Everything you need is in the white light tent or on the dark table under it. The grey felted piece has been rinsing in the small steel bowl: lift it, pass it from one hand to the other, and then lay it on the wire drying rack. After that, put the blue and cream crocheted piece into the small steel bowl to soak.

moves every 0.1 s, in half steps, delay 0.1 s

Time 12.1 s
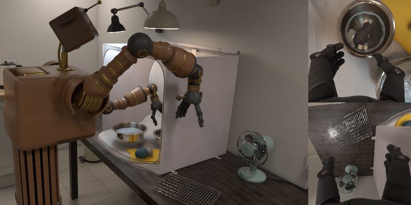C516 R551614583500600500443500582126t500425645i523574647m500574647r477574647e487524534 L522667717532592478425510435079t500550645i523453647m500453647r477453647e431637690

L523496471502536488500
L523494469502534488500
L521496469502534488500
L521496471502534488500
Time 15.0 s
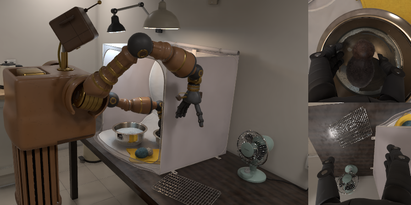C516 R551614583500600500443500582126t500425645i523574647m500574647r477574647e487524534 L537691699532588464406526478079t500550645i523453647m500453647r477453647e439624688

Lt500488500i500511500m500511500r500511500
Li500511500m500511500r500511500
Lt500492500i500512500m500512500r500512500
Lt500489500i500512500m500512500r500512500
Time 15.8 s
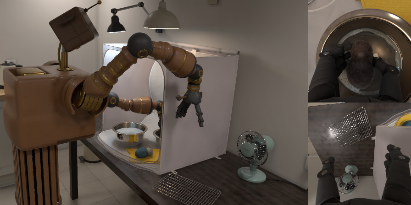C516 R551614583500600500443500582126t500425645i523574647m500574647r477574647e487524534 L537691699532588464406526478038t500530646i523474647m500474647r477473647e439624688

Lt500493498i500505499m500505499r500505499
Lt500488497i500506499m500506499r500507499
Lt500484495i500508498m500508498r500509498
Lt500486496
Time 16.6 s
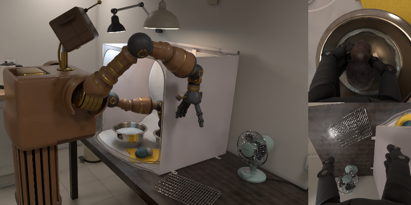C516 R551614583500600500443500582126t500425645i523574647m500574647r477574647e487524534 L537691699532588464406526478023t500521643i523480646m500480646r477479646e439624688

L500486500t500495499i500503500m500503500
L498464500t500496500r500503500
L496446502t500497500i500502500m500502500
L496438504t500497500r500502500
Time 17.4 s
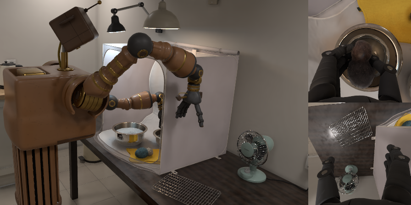C516 R551614583500600500443500582126t500425645i523574647m500574647r477574647e487524534 L535672700533588464406526478028t500525645i523479647m500480647r477478647e438628687

L492460508t500497499m500501500
Lr500502500
L500496500t500498499
hold
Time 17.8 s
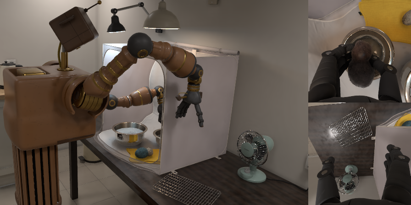C516 R551614583500600500443500582126t500425645i523574647m500574647r477574647e487524534 L534666702532588464406526478029t500526646i523479647m500479647r477478647e438628687

hold
L498498500t500493499i500503500m500504499r500504499
Lt500490497i500505499m500505498r500506498
Lt500487496i500506498m500506498r500507498
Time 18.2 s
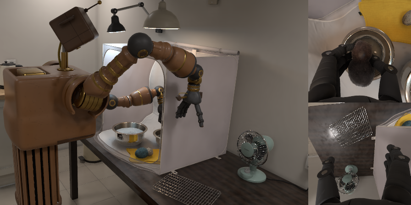C516 R551614583500600500443500582126t500425645i523574647m500574647r477574647e487524534 L534666701532588464406526478030t500526645i523479647m500479647r477478647e438628687

hold
Lm500505499
Li500504499
hold
Li500504499
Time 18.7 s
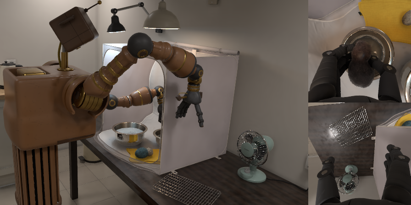C516 R551614583500600500443500582126t500425645i523574647m500574647r477574647e487524534 L534666702532588464406526478022t500521644i523481646m500482646r477480647e438628687

Lr500505498
hold
R498500498 Lm500504499
R496504494502498504500
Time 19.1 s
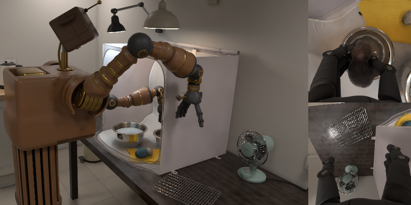C516 R551614583500600500443500582126t500425645i523574647m500574647r477574647e487524534 L534666702532588464406526478021t500521644i523482646m500482646r477481646e438628687

R492508492504496506500
R490512488506496508500
R486514486506496510500
R482516483508494512500
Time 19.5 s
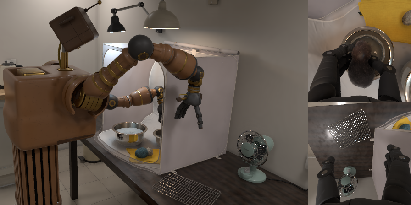C516 R549615581496600503441495581126t500425645i523574647m500574647r477574647e488527531 L534666702532587464406526478021t500521644i523482646m500482646r477481646e438628687

R480518483508492514500
R477522481510490516500
R475524481511490518500
R471526479515488520500
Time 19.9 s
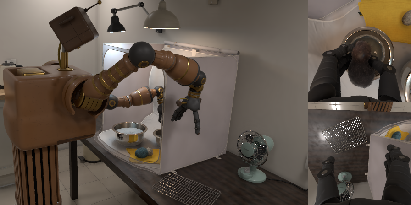C516 R544620577483598510437482576126t500425645i523574647m500574647r477574647e490535521 L534666702532587464406526478021t500521644i523482646m500482646r477481646e438628687

R469528479517486521500
R465530481517484521500
R462530485519484521500
R460530487523484523500
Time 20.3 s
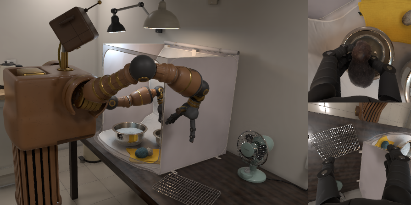C516 R538626574469593518434465566126t500425645i523574647m500574647r477574647e491545513 L534666701532588464406526478021t500520644i523482646m500482646r477481646e438628687

R458530487525482523500
R456530487527480521500
R454530491529480521500
R452528493529480521500
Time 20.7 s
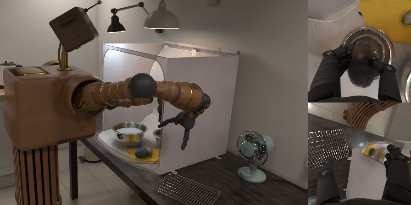C516 R528632571451582530434443548126t500425645i523574647m500574647r477574647e491561503 L534666702532588464406526478021t500520644i523482646m500482646r477481646e438628687

R454526495531480519500
R454524497534480517500
R454522499534482517500
R454520499534482517500
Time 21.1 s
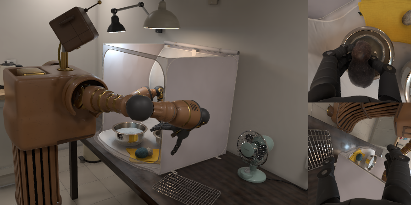C516 R517639570434563541439423518126t500425645i523574647m500574647r477574647e489584495 L534666702532587464406526478020t500520644i523482646m500482646r477481646e438628687

R456518501536482515500
R458516501536484513500
R462516501534484511500
R464514503532486511500
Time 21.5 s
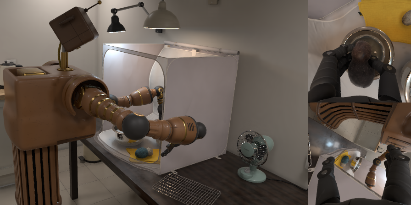C516 R509642571423546545446416492126t500425645i523574647m500574647r477574647e487593494 L534666702532588464406526478020t500520644i523482646m500482646r477481646e438628687

R466512503530488509500
R470510503528488509500
R472508503526490507500
R476506503524492507500
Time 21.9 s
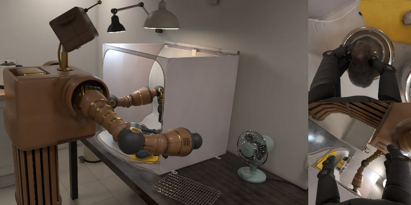C516 R501644571416529546454417468126t500425645i523574647m500574647r477574647e483610494 L534666701532588464406526478020t500520644i523482646m500482646r477481646e438628687

R480506503520492505500
R484506504518494505500
R488504502514496502500
R490502500510498502500
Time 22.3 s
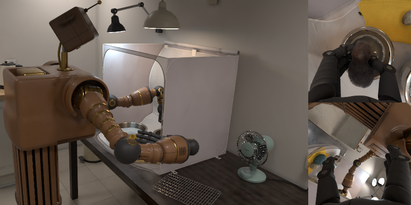C516 R497646572413517545459423451126t500425645i523574647m500574647r477574647e480619495 L534666701532588464406526478020t500520644i523482646m500482646r477481646e438628687

hold
R496500500502498500500
hold
L500498500
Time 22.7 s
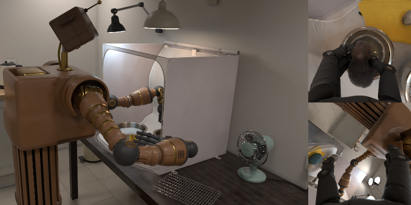C516 R495646572412515545461424448126t500425645i523574647m500574647r477574647e479621496 L534666702532588464406526478020t500520644i523482646m500482646r477481646e438628687

hold
Rt500502500i500498500m500498500r500498500
R486500512504502498500t500511500i500489500m500489500r500489500 L488490494494502498500
R467502527510504496500t500512500i500488500m500488500r500488500 L472480483484502496500
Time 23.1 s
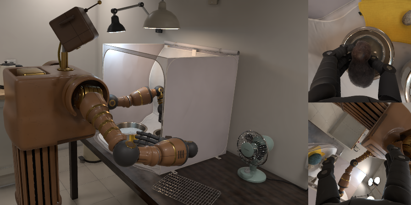C516 R495646572412515545460425448126t500426645i523572647m500572647r477572647e479620495 L534665701533587463406526478020t500520644i523482646m500482646r477481646e437629687

R451502543516506494500t500510499i500489499m500489499r500489499 L455474477476502495500
R442500554520510493500t500507499i500490499m500490499r500490499 L445470470470504493500
R444500562522512489500t500506500i500490500m500490500r500490500 L441466466466506491500
R450502567526514487500t500506500i500495500m500495500r500495500 L437464464464506491500
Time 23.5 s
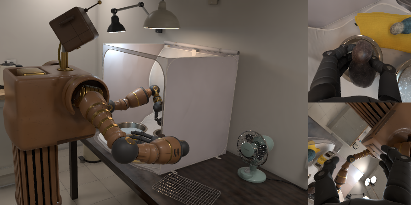C516 R486647581415513550455432442103t500438645i523558647m500558647r477558647e478615492 L526660696535579450407526476020t500520644i523482646m500482646r477481646e432637687

R458500567526516487500t500507500i500496500m500496500r500496500 L435464462464504491500
R464498567524516485500t500499500i500498500m500498500r500498500 L435466460464504491500
R470496565523518483500t500507501i500493500m500493500r500493500 L435466460462506491500
R476494563523520483500t500503499i500499500m500499500r500499500 L433464460462506491500
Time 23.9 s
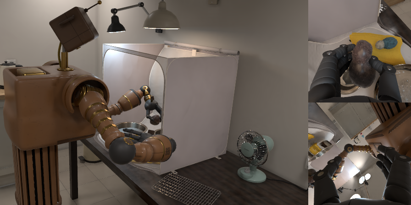C516 R476647597423511562441451436091t500443646i523551646m500551646r477551646e475619492 L510652687539558429408526471020t500520644i523482646m500482646r477481646e420652686

R482494562523520483500t500507500i500497500m500497500r500497500 L433464462462504491500
R486494560523520481500t500502499i500502500m500502500r500502500 L433466460462506491500
R490492558521520481500i500502500m500502500r500502500 L433466460464506491500
R492490556519520483500 L435464460464506491500
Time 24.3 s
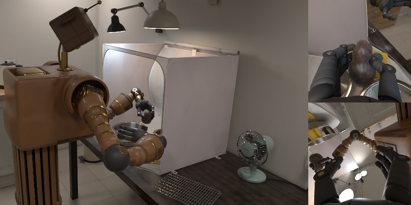C516 R473645609432510573428468438083t500448645i523549647m500549647r477549647e470626493 L498644679540537416409525468020t500520644i523482646m500482646r477481646e411660684

R494488554519520483500t500499500 L435464460462506491500
R496486554521520481500 L433464460462506491500
R500486554521520481500 L433464458464506491500
R500484552519518483500 L433464458464506491500
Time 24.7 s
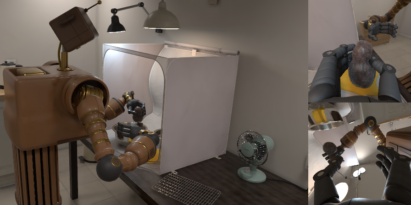C516 R472643623447506584416490447086t500447645i523551647m500551647r477551647e460644500 L481635669538508408409522464020t500520644i523482646m500482646r477481646e395670677

R503484548519518483500 L435466460464506491500
R503484548517516482500 L439468464466504491500
R503486542512512486500 L451472471472504493500
R503490534510510490500 L461478477478504495500
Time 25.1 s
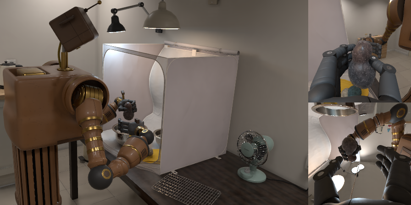C516 R472640633457501590410506457086t500447645i523551647m500551647r477551647e453656509 L469628661535485408409519462020t500520644i523482646m500482646r477481646e386674669

R503494522506506492500 L476488485488502498500
hold
hold
hold
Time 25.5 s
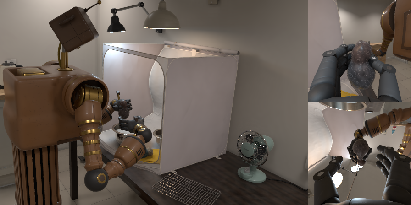C516 R473638638461499592409514461086t500447645i523551647m500551647r477551647e448663517 L463625658534475409409517462020t500520644i523482646m500482646r477481646e381675664

R489500520 L500500500498502500500
R479500541
R476500555500502502500
R476500557
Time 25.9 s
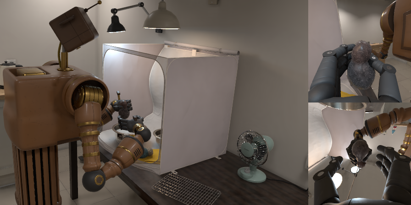C516 R470638644461498592409513462086t500447645i523551647m500551647r477551647e438672533 L463625658533474409409516462020t500520644i523482646m500482646r477481646e382675664

R476500555
R476500551 L500498498
R479500543
R483500532
